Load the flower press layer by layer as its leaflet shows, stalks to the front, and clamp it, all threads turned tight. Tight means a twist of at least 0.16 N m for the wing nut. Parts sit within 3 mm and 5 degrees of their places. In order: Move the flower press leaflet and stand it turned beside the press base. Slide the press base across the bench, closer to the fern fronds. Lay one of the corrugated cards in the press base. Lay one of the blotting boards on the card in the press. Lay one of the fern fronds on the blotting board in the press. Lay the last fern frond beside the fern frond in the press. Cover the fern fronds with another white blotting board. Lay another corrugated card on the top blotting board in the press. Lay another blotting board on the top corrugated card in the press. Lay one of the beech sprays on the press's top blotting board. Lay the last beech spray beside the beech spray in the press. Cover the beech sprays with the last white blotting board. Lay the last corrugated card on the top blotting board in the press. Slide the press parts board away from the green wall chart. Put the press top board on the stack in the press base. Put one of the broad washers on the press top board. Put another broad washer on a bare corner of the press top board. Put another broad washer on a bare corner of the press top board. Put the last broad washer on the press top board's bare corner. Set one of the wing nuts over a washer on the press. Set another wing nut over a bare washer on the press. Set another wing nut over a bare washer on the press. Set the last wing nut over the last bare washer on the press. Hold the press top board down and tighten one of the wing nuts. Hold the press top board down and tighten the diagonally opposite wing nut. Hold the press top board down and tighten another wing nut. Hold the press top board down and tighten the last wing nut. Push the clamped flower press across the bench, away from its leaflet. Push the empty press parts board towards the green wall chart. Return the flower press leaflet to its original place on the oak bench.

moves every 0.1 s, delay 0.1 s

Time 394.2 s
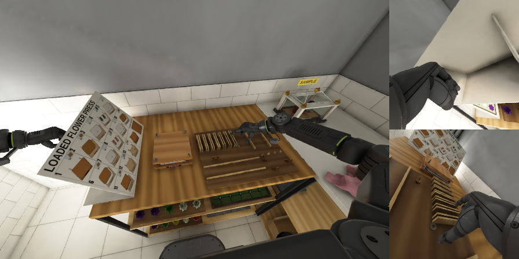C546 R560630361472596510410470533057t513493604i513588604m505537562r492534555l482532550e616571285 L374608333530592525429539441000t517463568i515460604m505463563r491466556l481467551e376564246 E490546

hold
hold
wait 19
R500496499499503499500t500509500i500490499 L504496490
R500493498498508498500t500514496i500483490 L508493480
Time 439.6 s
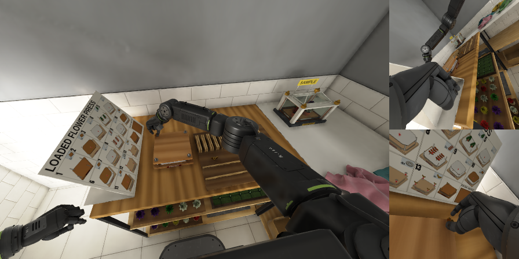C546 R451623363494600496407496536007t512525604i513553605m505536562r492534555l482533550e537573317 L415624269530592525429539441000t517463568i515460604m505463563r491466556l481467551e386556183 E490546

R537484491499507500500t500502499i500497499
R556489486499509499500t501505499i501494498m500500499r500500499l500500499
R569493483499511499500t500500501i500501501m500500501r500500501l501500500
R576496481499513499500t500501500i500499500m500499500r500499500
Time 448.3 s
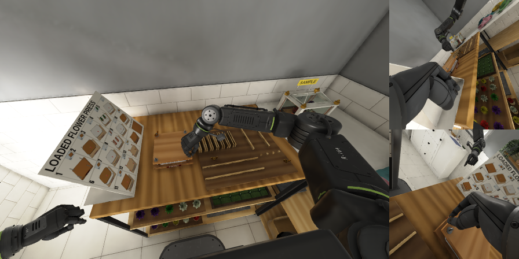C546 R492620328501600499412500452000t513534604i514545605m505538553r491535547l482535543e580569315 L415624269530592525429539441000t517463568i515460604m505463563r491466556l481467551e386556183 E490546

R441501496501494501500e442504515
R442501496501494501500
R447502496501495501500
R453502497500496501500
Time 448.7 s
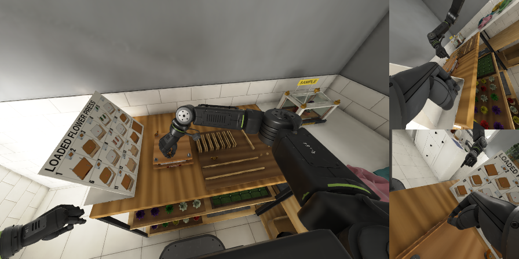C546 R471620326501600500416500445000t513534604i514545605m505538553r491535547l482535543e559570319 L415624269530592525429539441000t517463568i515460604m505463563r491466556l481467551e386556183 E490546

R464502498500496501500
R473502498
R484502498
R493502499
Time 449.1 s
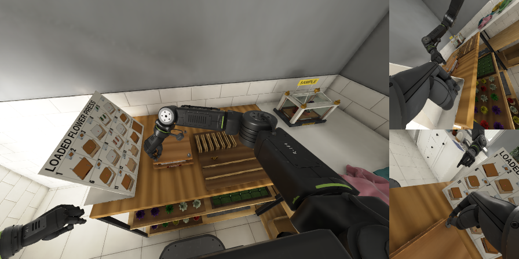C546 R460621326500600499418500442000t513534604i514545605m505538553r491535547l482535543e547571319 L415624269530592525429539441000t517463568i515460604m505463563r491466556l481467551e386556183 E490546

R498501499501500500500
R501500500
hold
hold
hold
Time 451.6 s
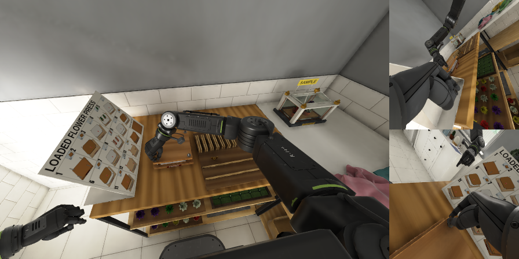C546 R460627326494600496419493442000t513534604i514545605m505538553r491535547l482535543e548576318 L415624269530592525429539441000t517463568i515460604m505463563r491466556l481467551e386556183 E490546

hold
Rt502508497i502492497r500501500
Rt501503499i501497499
Rt500499500i500501500r500499500
Rt500499500i499501500r500499500
Rt500498500i499502500
Rt500498500i499502500
Rt500494500i499506500m500500501r500500501l500500501
Rt500491500i499509500m500500502l501498502
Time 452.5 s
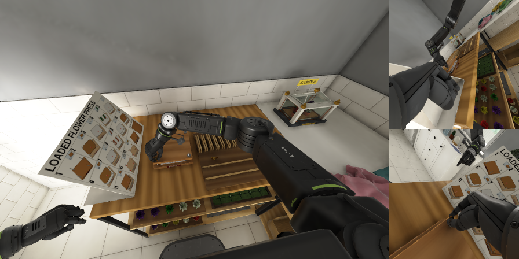C546 R460627326494600496419493442000t513531604i513547605m505538553r491535547l482535543e548576318 L415624269530592525429539441000t517463568i515460604m505463563r491466556l481467551e386556183 E490546

Rm500499506r500499505l500499503
Ri500505500m500497505r500499504l501498503
Rm500499505l500499505
Ri500501500m500500504r500501503
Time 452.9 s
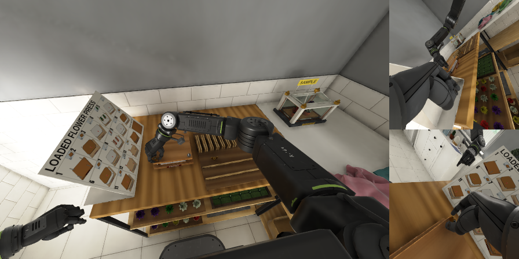C546 R460627326494600496419493442010t512523604i513556605m506536558r492534551l482533546e548576318 L415624269530592525429539441000t517463568i515460604m505463563r491466556l481467551e386556183 E490546

Rr500501503
hold
Rm500500501
Rr500499501
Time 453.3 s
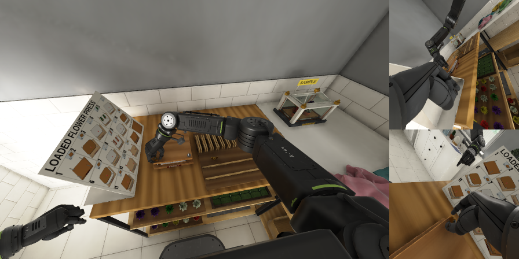C546 R460627326494600496419493442011t513522604i513557605m506536562r492533555l482532550e548576318 L415624269530592525429539441000t517463568i515460604m505463563r491466556l481467551e386556183 E490546

Rl500500501
hold
Rt500502500i500498500
R502496500
R502493500t501506499i501494499m500500499r500500499l501501499
R502487500t500503500i500497500m500500501r500501500l501500500
R501483499t500503499i500496499m500501500
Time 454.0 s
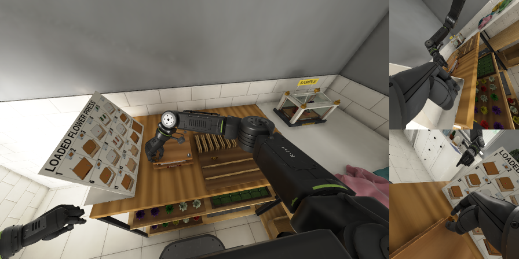C546 R460625327494600496419493442005t513527604i513552605m506536561r492534555l482533550e549575318 L415624269530592525429539441000t517463568i515460604m505463563r491466556l481467551e386556183 E490546

R501482499t499499501i499500501m500500501r500500501
R501484499t500501500i500498500
Rt501505499i501494499m500500499r500500499l500500498
R501495499t500500501i500501500m499500500r500500499l500501500
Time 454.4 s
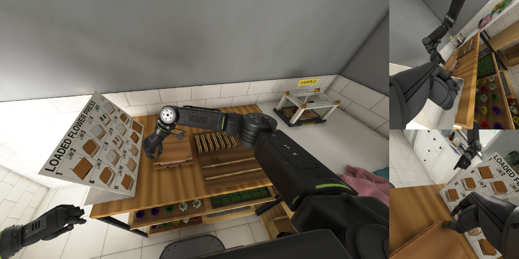C546 R460619327494600496419493442002t513528604i513550605m506536562r492534556l482532550e549573319 L415624269530592525429539441000t517463568i515460604m505463563r491466556l481467551e386556183 E490546

Rt500499500i500502500r499500500
Rm500500501r500500501l500500501
Rt500499500
hold
Re498488503
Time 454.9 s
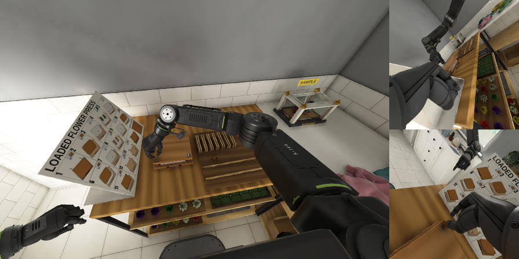C546 R460619326494600496419493442004t513527604i513551605m505537563r492534556l482533550e549572319 L415624269530592525429539441000t517463568i515460604m505463563r491466556l481467551e386556183 E490546

Re499479504
Re497473505
Re495476504
R502499500
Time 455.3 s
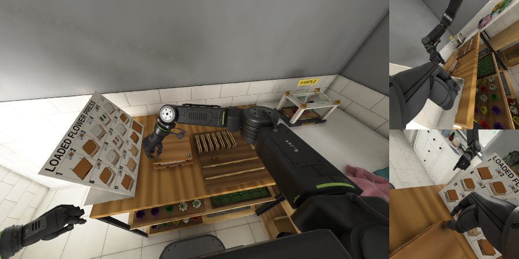C546 R460619326494600496419493442004t513527604i513552605m505537563r492534556l482533550e549564320 L415624269530592525429539441000t517463568i515460604m505463563r491466556l481467551e386556183 E490546

hold
hold
hold
R505496503500504500500
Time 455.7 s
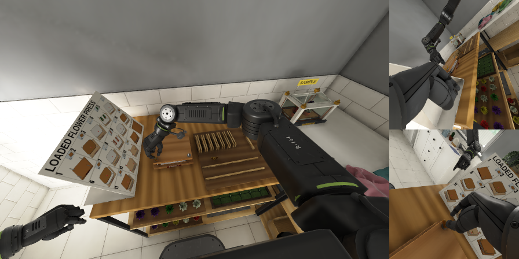C546 R460619327494600496419493442004t513527604i513552605m505537563r492534556l482533550e549563320 L415624269530592525429539441000t517463568i515460604m505463563r491466556l481467551e386556183 E490546

R511491507500509499500
R520484514500517499500
R527478519500524499500
R533474524499530499500e541470498 Le499500501
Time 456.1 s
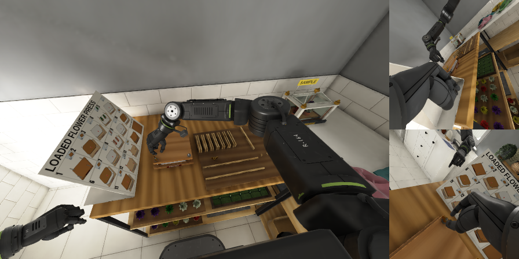C546 R466615331495600497409494458004t513527604i513552605m505537563r492534556l482533550e557558321 L415624269530592525429539441000t517463568i515460604m505463563r491466556l481467551e386556183 E490546

R536472527499533499500
R537470528499535499500
R538470528499535499500
R538471527500535499500e530460487
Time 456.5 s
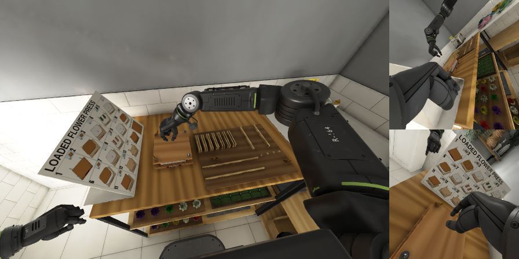C546 R478604342495600498400495500004t513527604i513552605m505537563r492534556l482533550e571546318 L415624269530592525429539441000t517463568i515460604m505463563r491466556l481467551e386555183 E490546

R538474525500535499500e525459485
R539484519499535499500e522461483
R541497511499535498500e520467483
R543515499499535498500e522485486
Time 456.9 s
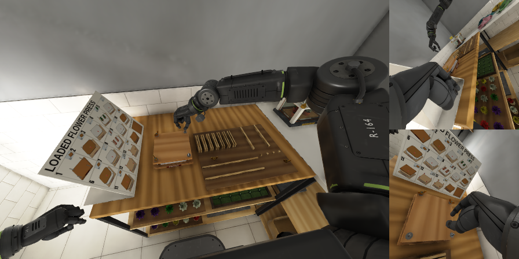C546 R492598349496600500409497542004t513527604i513552605m505537563r492534556l482533550e580532312 L415624269530592525429539441000t517463568i515460604m505463563r491466556l481467551e386555183 E490546

R544529490499534498500e531510489
R545538484499535499500e532529492
R545542483500535499500
R545542483500536499500
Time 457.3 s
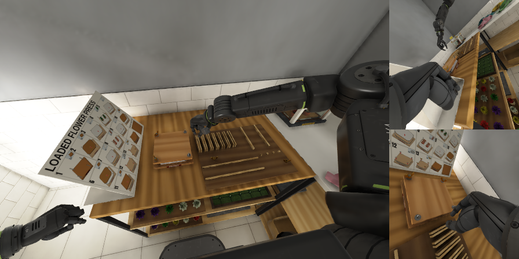C546 R508611345498600499435499576005t513527604i513552605m505537563r492534556l482533550e592538309 L415624269530592525429539441000t517463568i515460604m505463563r491466556l481467551e386556183 E490546

R544542483500535498500
R543541483500534498500
R540539484500531498500e513527494
R533531487500525499500e509520495
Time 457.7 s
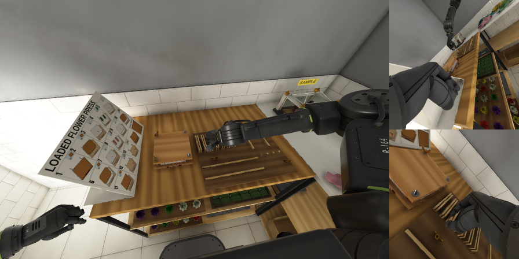C546 R523625340499600500472500596005t513527604i513552605m505537563r492534556l482533550e599550306 L415624269530592525429539441000t517463568i515460604m505463563r491466556l481467551e386556183 E490546

R523522490500518499500
R513512494500510499500
hold
hold
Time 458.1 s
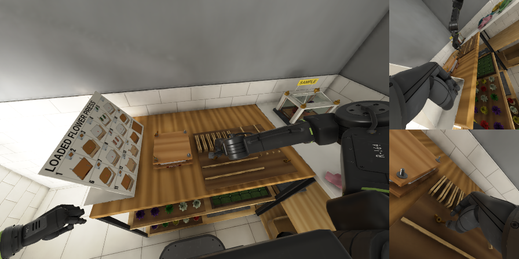C546 R529631337500600500488500599005t513527604i513552605m505537563r492534556l482533550e600554305 L414624269530592525429539441000t517463568i515460604m505463563r491466556l481467551e385556183 E490546

hold
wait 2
R501507499
R500514499499501500500
R500518499
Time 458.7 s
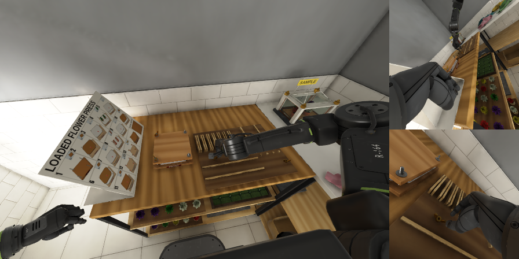C546 R529632337500600500488500599005t513527604i513552605m505537563r492534556l482533550e600555305 L415624269530592525429539441000t517463568i515460604m505463563r491466556l481467551e385556183 E490546

R500516500
R501513500
R501510499
hold
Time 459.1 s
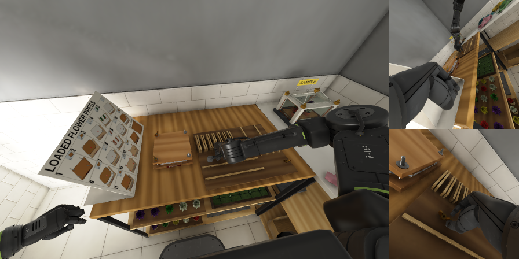C546 R529638337500600499489501599005t513527604i513552605m505537563r492534556l482533550e598558306 L415624269530592525429539441000t517463568i515460604m505463563r491466556l481467551e386556183 E490546

R501502499
hold
hold
Rt500505500i500497500
hold
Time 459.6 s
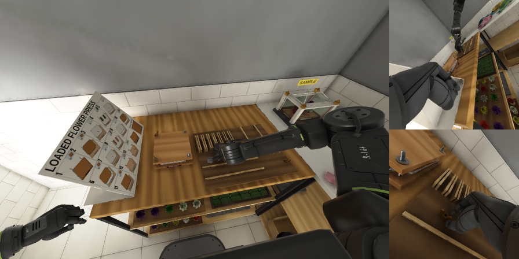C546 R529639337500600499489501599004t513527604i513551605m505537563r492534556l482533550e598559306 L415624269530592525429539441000t517463568i515460604m505463563r491466556l481467551e386556183 E490546

Rt500505500i500496500
Rt500505500i500496500
Rt500504500
Rt500505500i501496500
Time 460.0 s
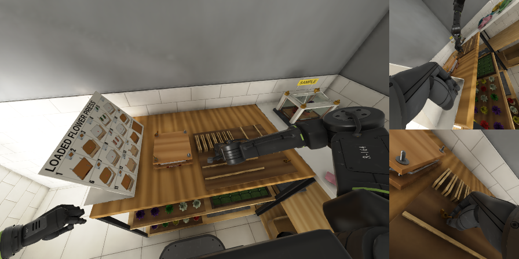C546 R529639337500600499489501599000t513533605i513547605m505537563r492534556l482533550e598559306 L415624269530592525429539441000t517463568i515460604m505463563r491466556l481467551e386556183 E490546

Rt500502499i500498499
Rt500506498i501494498m500500499r500500499l500500499
Rt501510496i502490496m500500497r500500497l500500498
Rt501512495i502489495l501500498
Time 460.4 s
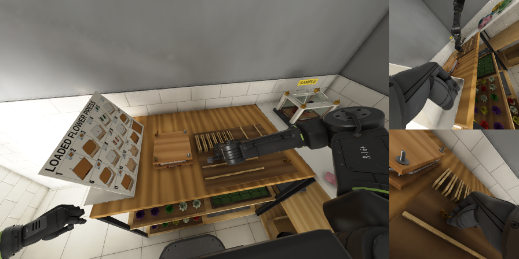C546 R529639337500600499489501599000t513534605i514546605m505537562r492534555l482533550e598559306 L415624269530592525429539441000t517463568i515460604m505463563r491466556l481467551e385556183 E490546

Ri502489496m500500497l501500498
Rm500500497r500500498l501500498
Rr500500498
R500498499m500500497r500500498l500500498
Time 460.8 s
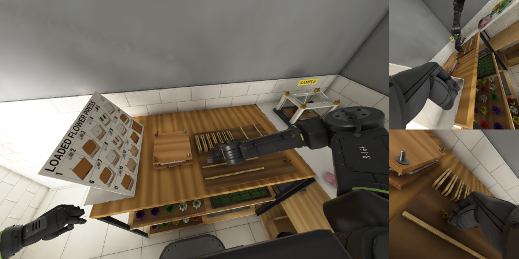C546 R529639337500600499489501599000t513535604i514546605m505537558r492534552l483533547e598559306 L415624269530592525429539441000t517463568i515460604m505463563r491466556l481467551e385556183 E490546

R500496499
R501493499t502510496i501488495m500500497r500500498l500500498
R500489501
R497485503499501500500e496487504
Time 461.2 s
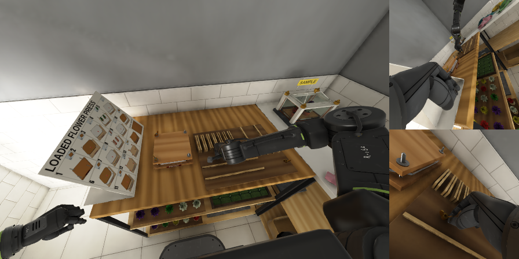C546 R529638337500600499489501599000t512535604i514546605m506537555r492534550l482533545e599558306 L415624269530592525429539441000t517463568i515460604m505463563r491466556l481467551e386556183 E490546

R493480507496503499500m500501498r500501498l500501498e492484506
R487476512493504499500e485481510
R482473518490506500500
R477471523488508500500
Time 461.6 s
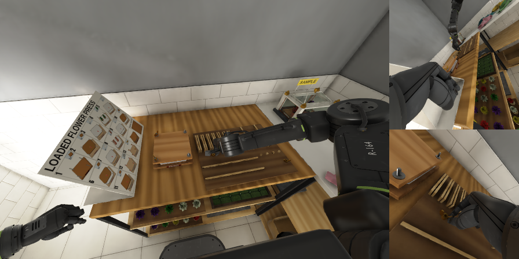C546 R526630341501600494492506600000t513535604i514545605m506538553r492534548l482534543e594551309 L415623269530592525429539441000t517463568i515460604m505463563r491466556l481467551e386555183 E490546

R474470526486509500500i502489496r499501499l500501500
R472470527486510500500
R471473527488510500500
R471478526492510500500
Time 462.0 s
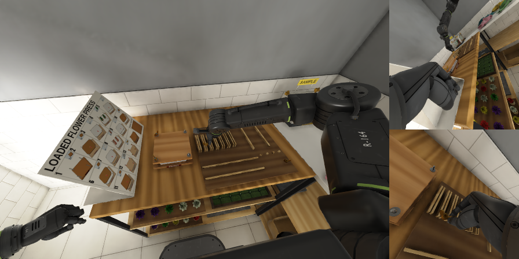C546 R517620349499597477504523597000t513535604i514545605m506538553r491535547l482535543e583545315 L415623269530592525429539441000t517463568i515460604m505463563r491466556l481467551e386555183 E490546

R471486526498510499500e461496513
R471495525504510499500e459499512
R471502525509510498500e459501510
R472507524513510497500e458503508
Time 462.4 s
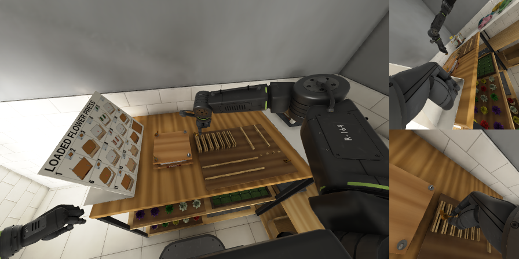C546 R506616359497597474516526595000t513535604i514545605m506538553r491535547l482535543e568545319 L415624269530592525429539441000t517463568i515460604m505463563r491466556l481467551e386555183 E490546

R473510522515510497500e455501506
R475511521515509497500e457501503
R479510518514507498500e462504502
R484509514511505498500
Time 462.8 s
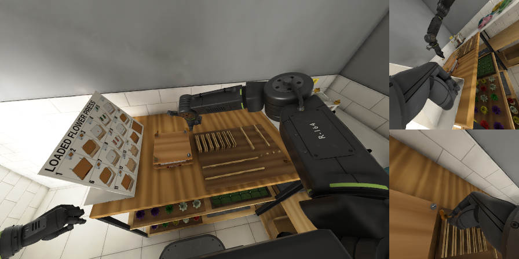C546 R496619368499600490529510595000t513535604i514545605m506538553r491535547l482535543e553545320 L415624269530592525429539441000t517463568i515460604m505463563r491466556l481467551e386555183 E490546

R490507509508504499500
R495506505
hold
hold
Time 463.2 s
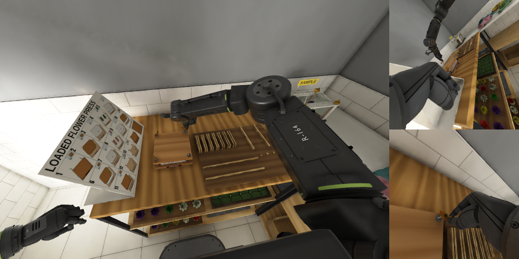C546 R492622371500600499533501594000t513535604i514545605m506538553r491535547l482535543e548548320 L415624269530592525429539441000t517463568i515460604m505463563r491466556l481467551e386555183 E490546

R501500499501500500500
Rt503511496i502489495r500501499
hold
hold
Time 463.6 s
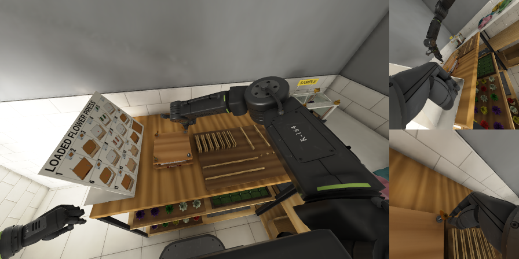C546 R492622372500600500533500594000t513535604i514545605m506538553r491536547l482535543e548548320 L415624269530592525429539441000t517463568i515460604m505463563r491466556l481467551e386555183 E490546

R501500499502500500500
R501500499504500500500
R501501498506500500500
R502501498507500500500
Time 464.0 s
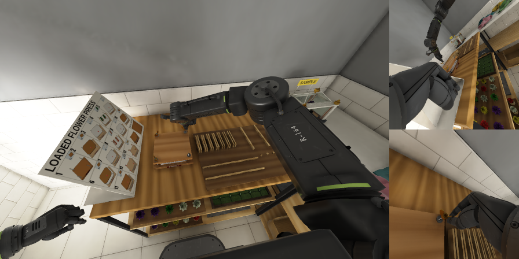C546 R492623372500600502533497594000t513535604i514545605m506538553r491536547l482535543e548548320 L415624269530592525429539441000t517463568i515460604m505463563r491466556l481467551e386555183 E490546

R502501498507500500500
R502501499506500500500
hold
hold
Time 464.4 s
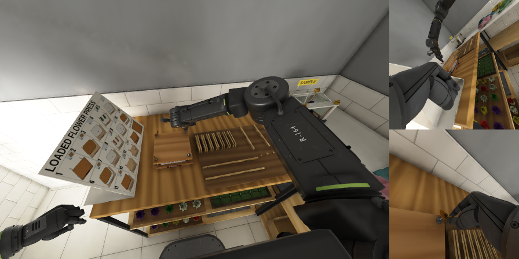C546 R492623372500599510533490594000t513535604i514545605m506538553r491536547l482535543e548548320 L415624269530592525429539441000t517463568i515460604m505463563r491466556l481467551e386555183 E490546

hold
R502500499
hold
hold
R502499499
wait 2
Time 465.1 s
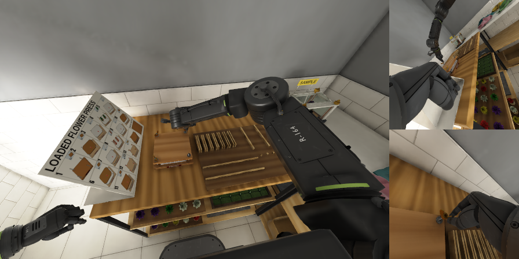C546 R492623371501599511533490594000t513535604i514545605m506538553r491536547l482535543e548548320 L415624269530592525429539441000t517463568i515460604m505463563r491466556l481467551e386555183 E490546

hold
R501500499
R501501499
R501502499
R501502499
R501503499
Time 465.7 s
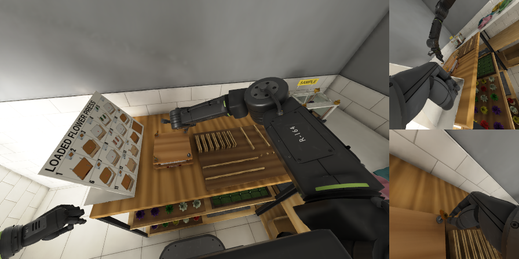C546 R492624371501599511533490594000t513535604i514545605m506538553r491536547l482535543e548549320 L415624269530592525429539441000t517463568i515460604m505463563r491466556l481467551e386555183 E490546

R501504499
R501505499
R501505499
R501504499
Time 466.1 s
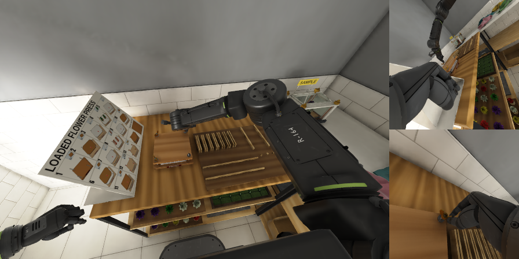C546 R492626371501599511533490594000t513535604i514545605m506538553r491536547l482535543e548550321 L415624269530592525429539441000t517463568i515460604m505463563r491466556l481467551e386555183 E490546

R501504499
hold
hold
hold
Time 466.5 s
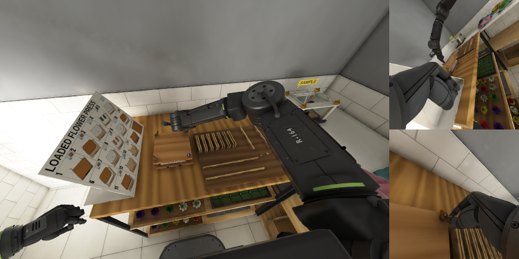C546 R492627371501599511533490594000t513533604i514547605m506538553r491536547l482535543e548551321 L415624269530592525429539441000t517463568i515460604m505463563r491466556l481467551e386555183 E490546

Rt502508497i501492497
Rt500503499i500497499
Rt500499500i500501500
Rt500499500i500501500
Rt500498500i500502500
Rt500498500i500502500
Rt500493500i499506500m500500501r500499501l500500501
Rt500490500i499508500m500500502l500499503
Rm500499506r500498505
Rm500499503r500499504l501498503
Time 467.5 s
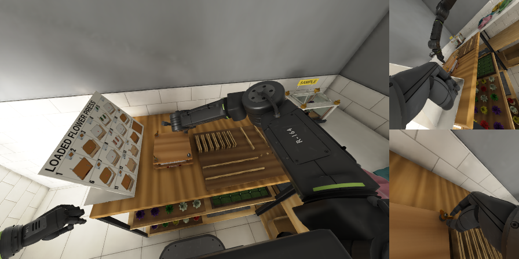C546 R492627371501599511533490594007t513526604i513554605m506538554r491535548l481534545e548551321 L415624269530592525429539441000t517463568i515460604m505463563r491466556l481467551e386555183 E490546

Ri500502500m500499506l501499503
Rm500500505r500500502
Rl500499502
Rr500500502l500500501
